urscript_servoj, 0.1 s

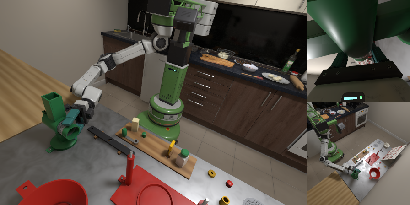R joints 48 64 -87 78 -132 2 107, 1043 75 111, 87 49 -8, -9 -1 -100, 68. Torso joints 381. Base. Camera 1241 504 547, -74 -38 -56, -53 83 14
servoj([0.8397, 1.1090, -1.5190, 1.3652, -2.2982, 0.0354, 1.8719])
rq_move(71)
set_torso([0.381])
set_base([0.000, 0.000, 0.0000])

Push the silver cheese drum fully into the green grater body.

servoj([0.8439, 1.0640, -1.4784, 1.4002, -2.3142, 0.0790, 1.8363])
